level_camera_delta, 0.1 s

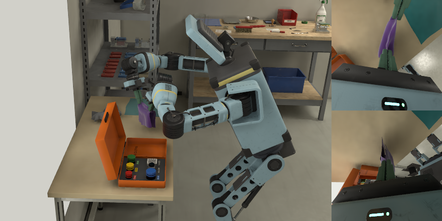R -115 918 2124, 29 88 -37, 79 0 62, 2. L -53 919 2036, -29 89 36, 78 1 62, 2. Base. Camera 1052, 1 41 91, 100 -3 0

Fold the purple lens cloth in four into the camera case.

R503477494500508501501 L497476489499509500498 B500500500
